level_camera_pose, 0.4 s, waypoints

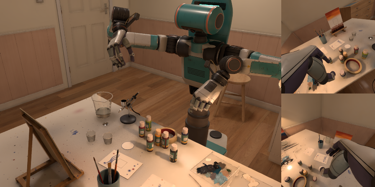R -56 306 934, 43 86 -28, -57 2 -82, 49, tips 15 14 122, 21 78 123, 4 79 123, -12 79 120, -28 81 107. L 223 477 834, -20 96 21, 71 0 70, 16, tips 16 -22 121, 16 -69 123, 6 -36 85, -9 -31 77, -18 -32 69. Camera 1398, 0 44 90, 100 0 0
R486576484543586472443502418049t500500500i500500500m500500500r500500500l500500500 L556619459480596521571500570016t500500500i500500500m500500500r500500500l500500500

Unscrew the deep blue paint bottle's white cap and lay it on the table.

R491581479555576467446502416049t499501500 L553636460475593527574500567024t499504500i499492500m500500502r500500501l500500502
